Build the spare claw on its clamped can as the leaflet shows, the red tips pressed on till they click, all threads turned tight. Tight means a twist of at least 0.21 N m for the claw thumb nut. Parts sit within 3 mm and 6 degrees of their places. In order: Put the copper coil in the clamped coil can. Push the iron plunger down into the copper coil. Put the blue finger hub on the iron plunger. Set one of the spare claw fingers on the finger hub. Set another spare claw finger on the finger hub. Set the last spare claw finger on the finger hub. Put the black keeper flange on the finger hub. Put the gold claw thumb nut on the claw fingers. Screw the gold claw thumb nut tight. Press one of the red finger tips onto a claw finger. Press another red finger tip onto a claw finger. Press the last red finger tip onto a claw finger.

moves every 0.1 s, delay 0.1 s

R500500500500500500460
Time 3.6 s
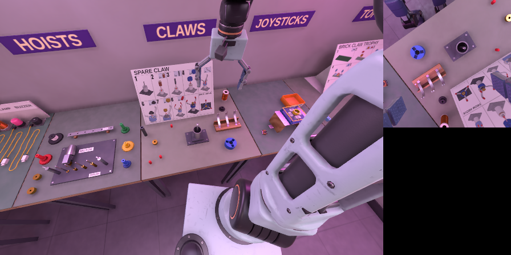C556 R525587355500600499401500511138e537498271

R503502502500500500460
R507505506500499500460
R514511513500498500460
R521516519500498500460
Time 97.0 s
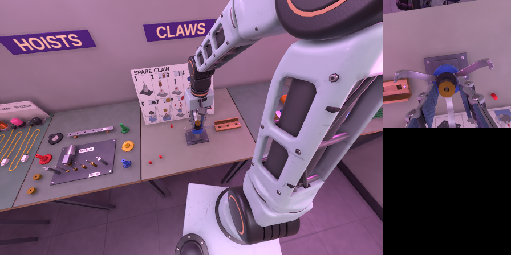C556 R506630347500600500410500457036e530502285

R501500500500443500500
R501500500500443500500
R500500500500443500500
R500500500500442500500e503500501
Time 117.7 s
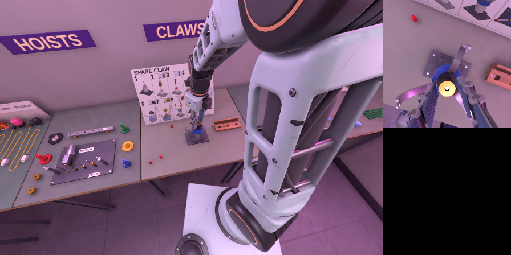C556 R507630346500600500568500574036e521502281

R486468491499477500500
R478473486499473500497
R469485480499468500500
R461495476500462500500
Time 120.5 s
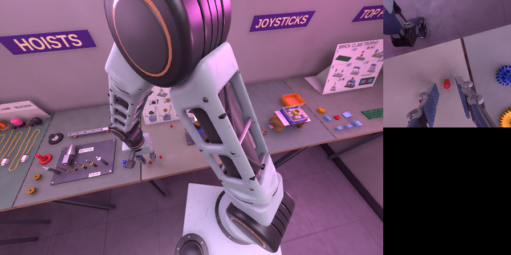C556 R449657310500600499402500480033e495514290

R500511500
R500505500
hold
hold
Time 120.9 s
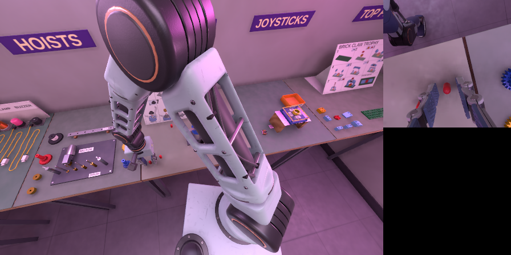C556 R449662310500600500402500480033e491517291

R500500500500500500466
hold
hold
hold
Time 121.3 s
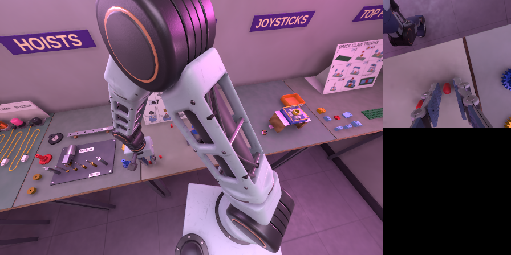C556 R449662310500600500402500480019e491517291

hold
hold
hold
hold
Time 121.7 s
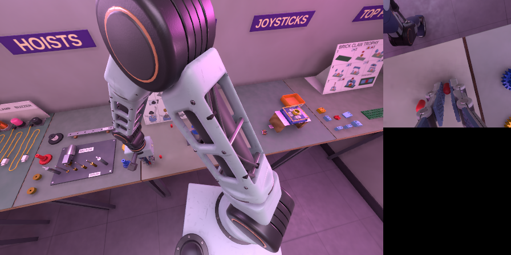C556 R449662310500600500402500480012e491517291

hold
Re504501507
hold
R501497501e507500507
R502492501
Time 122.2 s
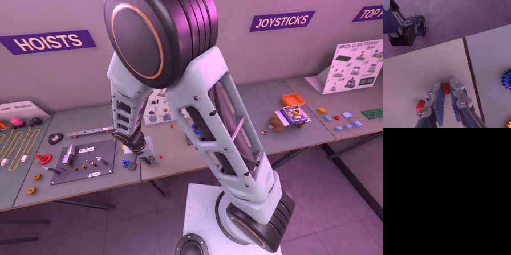C556 R449662310500600500402500480012e492517293

R507484506501500500500
R514476512503500501500
R522471519504500501500
R529469524505500501500
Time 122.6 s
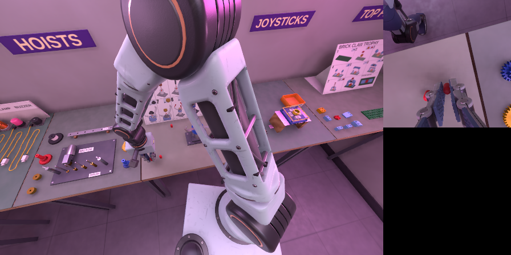C556 R451656312500600502402500480012e499513291

R532468527506500501500
R534468528507500501500
R535470529508500501500
R535471529508500501500
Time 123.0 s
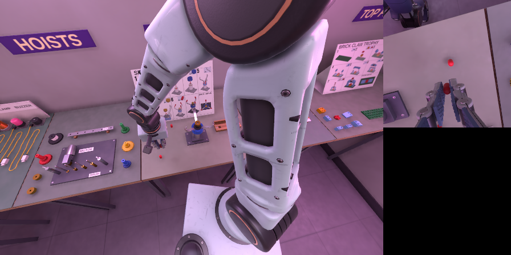C556 R464643322497599510402499480012e514504283

R534471529508500501500
R535471530509500501500
R536472530508500501500
R535472531508500501500
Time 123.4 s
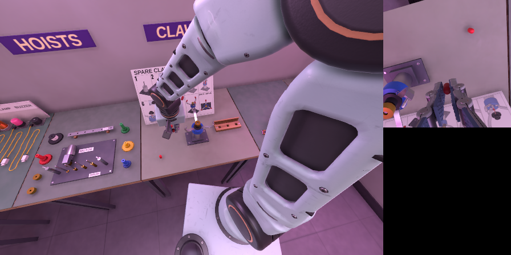C556 R481628337494597523402499479012e526499272

R535473531507500501500
R534476531507500500500
R531480530506500500500
R526487527505501500500
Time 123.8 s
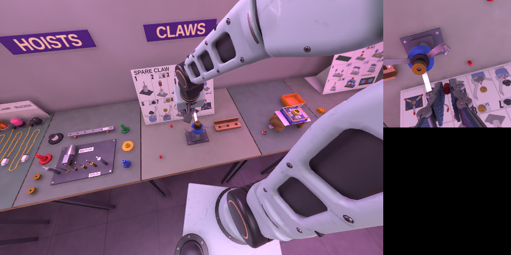C556 R496617350492594533402499479012e532497264

R517496520503501500500
R508504512
R502506506501500500500
hold
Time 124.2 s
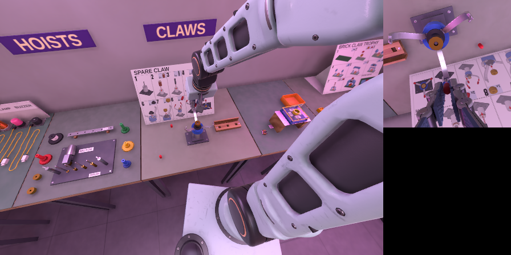C556 R504614359492592537402500479012e532497266

hold
hold
hold
R500504502
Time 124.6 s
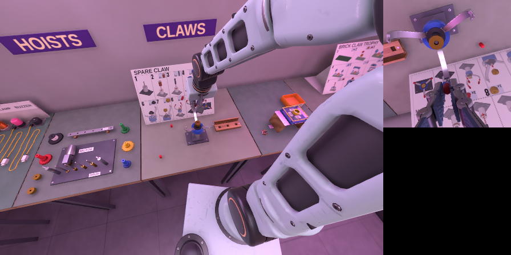C556 R504615359492592538402500479012e532497266

R499508503
R499510505
R499511504
R499510504
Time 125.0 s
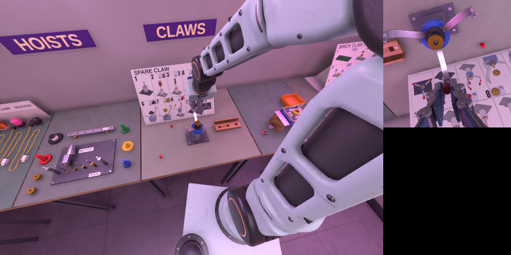C556 R504617360492592538402500479012e532498269

R499508503
R499505502
hold
hold
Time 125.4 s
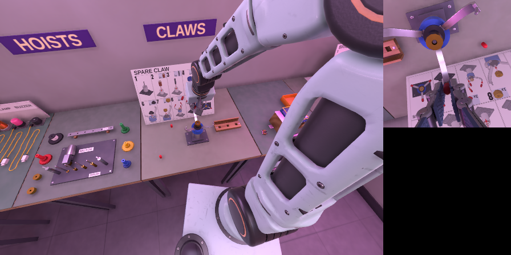C556 R503621362492592538402500479012e531498273

R500503500
R500505501
R500506502
R499506502499500499500
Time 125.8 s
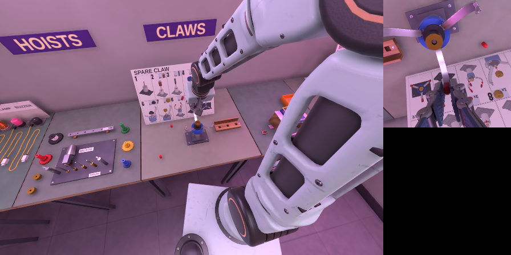C556 R503622363492592539402500479012e530499274

hold
R500503500
hold
hold
R500501499
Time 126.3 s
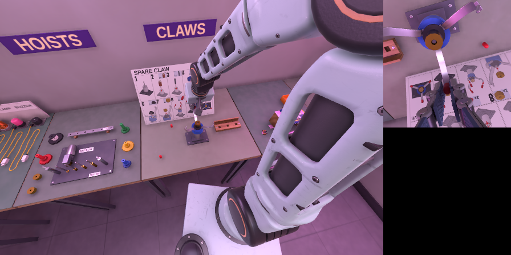C556 R503622363492592538402500479012e530499275

R500499499
R500497498
R500496498
R500497499
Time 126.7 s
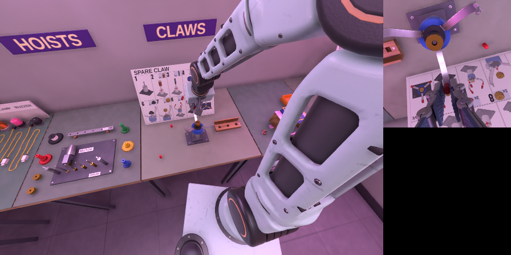C556 R503622362492592538402500479012e530499274

hold
hold
R500498501500500500514
hold
hold
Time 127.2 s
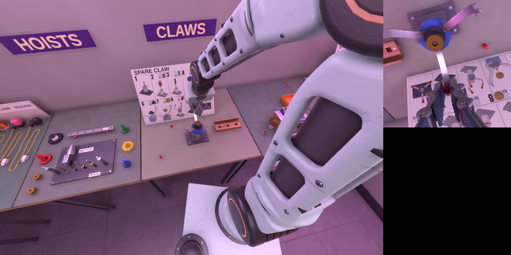C556 R503621362492592538402500479014e530499273

hold
R500501499
hold
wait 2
R501495498
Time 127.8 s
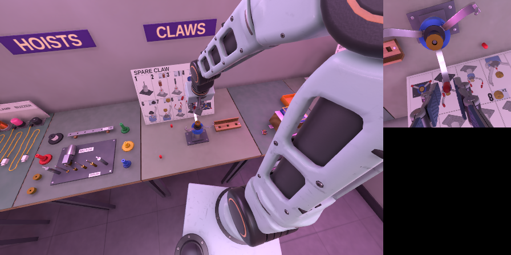C556 R503621362492592538402500479026e530499273

R501489495
R500481491499500500500
R497477490497500500500
R491482491496500500500
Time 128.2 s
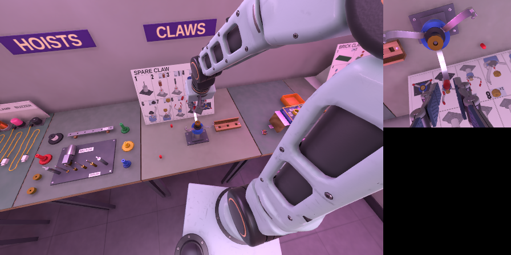C556 R503616360492593537402500479026e532498268

R485493494496500499500
R477507499495500499500
R470519504493500498508
R468529508491500498500
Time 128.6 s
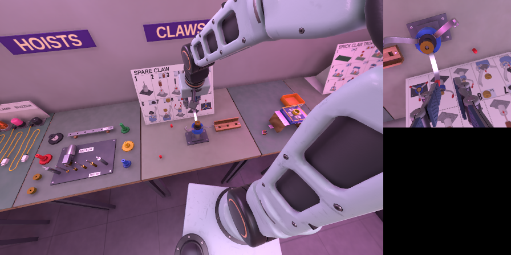C556 R497613357493595531402500479026e531498269

R466534509490500498500
R467537509489500498500
R469538509490500498500
R472540509491500499500
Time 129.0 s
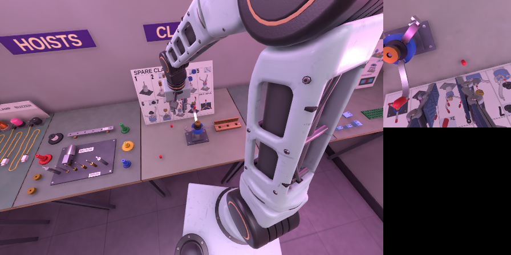C556 R483627361497599516402501479034e521505290

R474542507491500499500
R481540505493500499500
R487535504495500499500
R494523502497500500500
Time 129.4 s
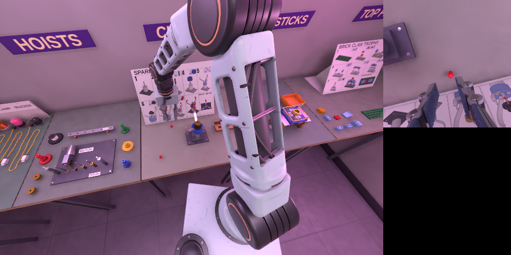C556 R472645364500600502402501479034e511518308

R498514500
R500507500
hold
hold
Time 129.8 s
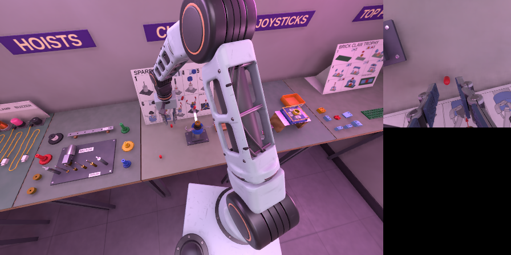C556 R470652364500600499402500479034e509523313

hold
hold
R500504499
R501509499
R501515500
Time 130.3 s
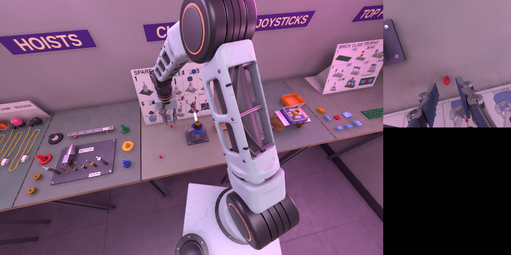C556 R470652364500600499402500479034e509523313

R500519500
R500517500
R500511500
R500506500
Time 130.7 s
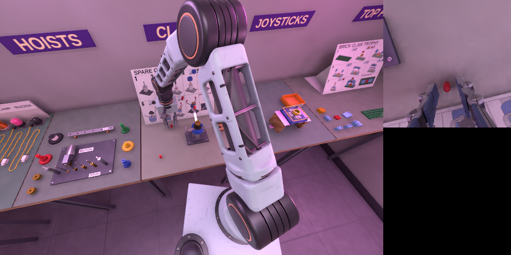C556 R470660364500600499402500479034e507526316

hold
hold
R501499500500500500466
hold
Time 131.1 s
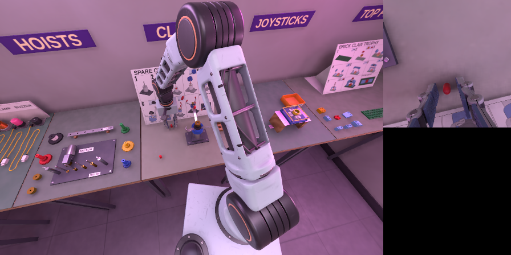C556 R470662364500600499402500479034e506527317

R500500500
hold
hold
hold
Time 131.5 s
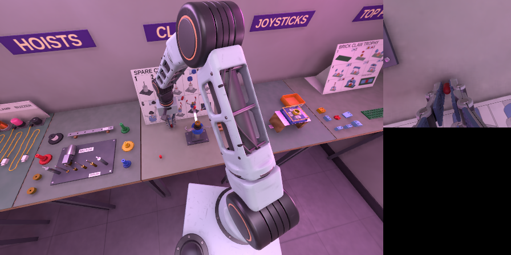C556 R470661364500600499402500479012e507527317

hold
hold
R500494500
R501487499499500501500
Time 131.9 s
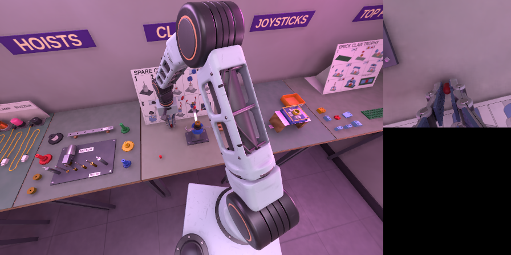C556 R470661364500600499402500479012e507527317

R505475496497500502500
R510466492496500504500
R515459487495500506500
R520457482493500507500
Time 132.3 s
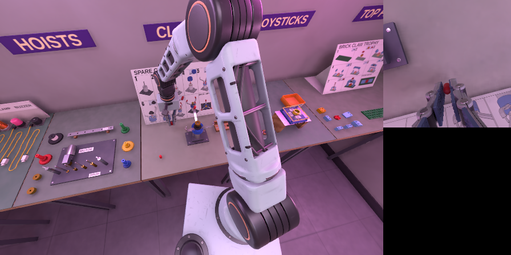C556 R473651362497600497402496479012e513521313

R524456479491500508500
R526459478491500508500
R527459477491500509500
R528460476491500509500
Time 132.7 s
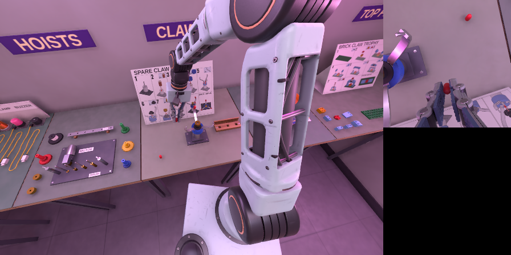C556 R482633354485598487403483481012e527510303

R527463475492500507500
R524468476493500506500
R519477478495499505500
R513488482496499503500
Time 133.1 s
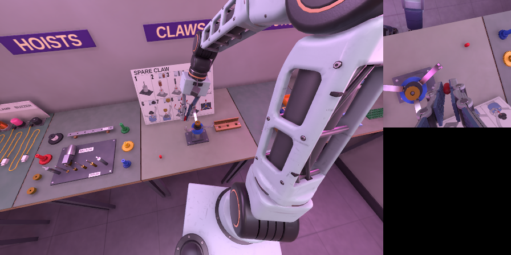C556 R494616344474594477406470484012e536503290

R506499489
R501506494498500500500
hold
R499502499
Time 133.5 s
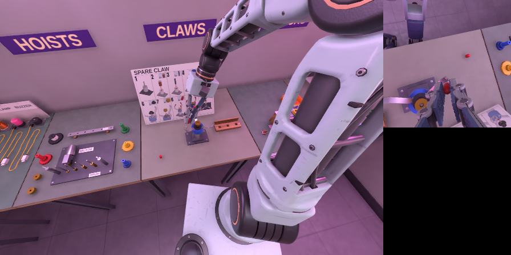C556 R497614338471592473407466484012e537502286

hold
hold
hold
R499503500501501501500
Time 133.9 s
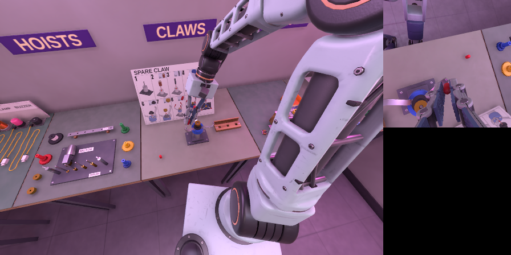C556 R497615338471592473407466484012e537502286

R498507499501502501500
R497510497
R496510497
R496509497
